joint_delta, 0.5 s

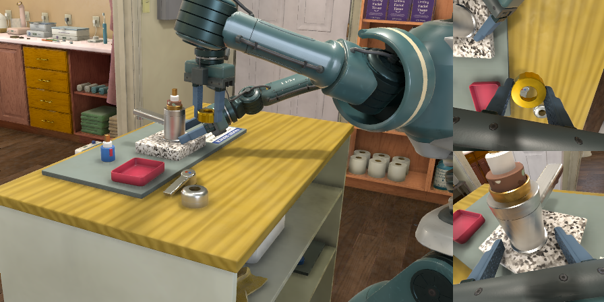R joints 83 -17 -118 38 -16 10 -61, 601 266 57, 40 81 -43, 89 -45 0, 81. L joints 128 59 -124 107 -73 83 148, 433 302 154, 1 0 -100, -96 -28 -1, 48. Torso joints 335. Base. Camera -461 952 442, 74 -59 -32, -61 -79 3

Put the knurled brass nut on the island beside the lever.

R493489484481499513506500 L408648504686353465447494 B500500500
